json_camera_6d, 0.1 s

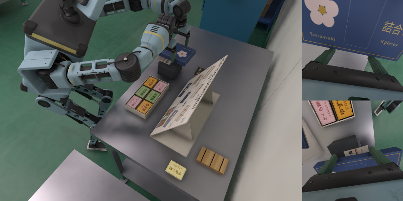R 74 -247 1073, 1 60 80, -82 -45 34, 100. L 161 -350 1147, 2 58 81, -82 -45 34, 100. Base. Camera 1677, 0 -60 -80
{"right": {"position": [0.074, -0.247, 1.073], "rotation": [-0.567, 0.662, -0.490, -0.823, -0.450, 0.345], "gripper": 0.100}, "left": {"position": [0.161, -0.350, 1.147], "rotation": [-0.567, 0.675, -0.472, -0.824, -0.453, 0.341], "gripper": 0.100}, "base": [0.000, 0.000, 0.000]}

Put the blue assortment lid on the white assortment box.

{"right": {"position": [0.076, -0.250, 1.074], "rotation": [-0.570, 0.666, -0.480, -0.821, -0.453, 0.347], "gripper": 0.100}, "left": {"position": [0.159, -0.346, 1.145], "rotation": [-0.575, 0.664, -0.478, -0.818, -0.461, 0.345], "gripper": 0.100}, "base": [-0.003, -0.002, 0.000]}
